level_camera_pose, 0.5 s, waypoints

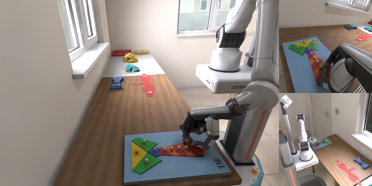R 188 439 437, -29 93 -24, -65 -1 76, 0, tips 24 50 154, 26 78 157, 9 64 89, -14 60 80, -31 59 72. Base. Camera 476, -2 43 90, 100 4 0
R547610359471593476435499576000t500500500i500500500m500500500r500500500l500500500 B500500500

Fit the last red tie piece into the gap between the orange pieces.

R547611359471593476433499575000t501507498i501494497l501500500
